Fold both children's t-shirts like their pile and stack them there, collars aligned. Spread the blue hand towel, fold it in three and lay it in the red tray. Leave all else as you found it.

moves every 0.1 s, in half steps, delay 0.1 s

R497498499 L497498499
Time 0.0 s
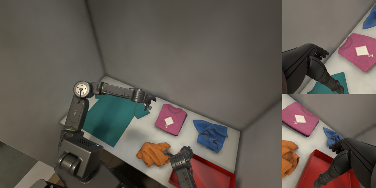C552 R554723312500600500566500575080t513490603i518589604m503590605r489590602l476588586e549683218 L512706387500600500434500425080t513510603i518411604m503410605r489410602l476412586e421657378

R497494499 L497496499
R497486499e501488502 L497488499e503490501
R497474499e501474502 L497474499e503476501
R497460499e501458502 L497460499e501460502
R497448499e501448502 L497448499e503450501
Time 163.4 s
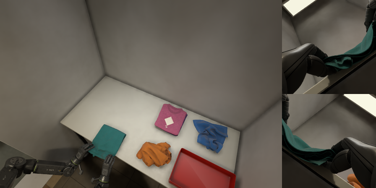C552 R443767322523534591509406533004t514532603i518549605m503549605r489544602l476545592e465753210 L411768339563534570477594475003t513470606i520456606m502455607r489461602l477460592e316733297

R504478502496500500500 L501478502496500505500
R502466503492500503500 L502466503494500506500
R502458503490500504500m501493497 L505458504493500507500
R502454503489500502500 L506452506493500507500
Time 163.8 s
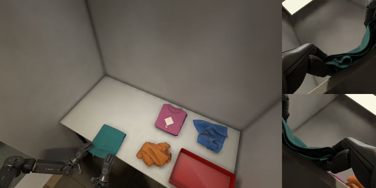C552 R444765323523537590509407536004t514532603i517549606m503549605r489543602l476544592e466753210 L411765340562537569475593473003t513471606i520456606m502455607r489462602l477460592e315731298

R503452505489498502500 L506450506493502507500
R503452505489498502500 L504450507493502507500
R505456504490500504500 L506456506493500507500
R504464502492500503500 L505462504494500506500
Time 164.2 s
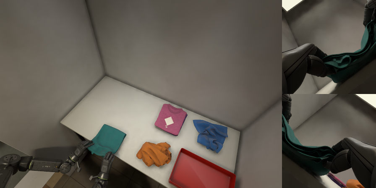C552 R444757324522543588510410542004t514532603i517549606m504549605r489543602l476544592e467752209 L412757341561543567471590468003t513471606i520456606m502455607r489462602l477460592e311726299

R503474501 L503474501496500505500e495480510
L500484500
R501492497498500501500
hold
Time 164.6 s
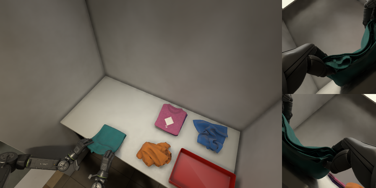C552 R445752325521546586511411545004t514532603i517549606m504549605r489543602l476544592e468752209 L412752342559547566469588466003t513471606i520456606m502455607r489462602l477460592e310723301

R501498497
hold
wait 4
R504488502496500500500 L504488502497500502500
R506474506491500501500 L506476506493500507500
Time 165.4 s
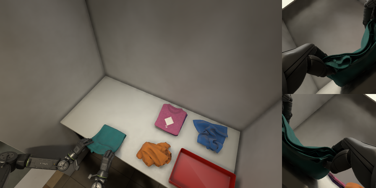C552 R445752325521547586512412546004t514532603i517549606m504549605r489543602l476544592e469752209 L412752342559547566468588465003t513471606i520456606m502455607r489462602l477460592e310723301

R510456513484500505500 L508456514487500510500
R510444515480500506500 L510444515483502515500
R511436517476500508500 L512436519482502516500
R509434518475500506500 L512434516483502518500
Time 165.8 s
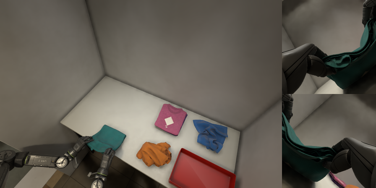C552 R446746327520554582514416552004t514532603i517549606m504549605r489543602l476544592e471749212 L414747344556554562464584460003t513471606i520456606m502455607r489462602l477460592e309719303

R510434515475500506500 L512432516483502518500
R507434515477500505500r500499500e531448549 L511432514482502516500
R507432512477500505500 L508432514483502515500
R507432512478500507500 L509432511483502515500
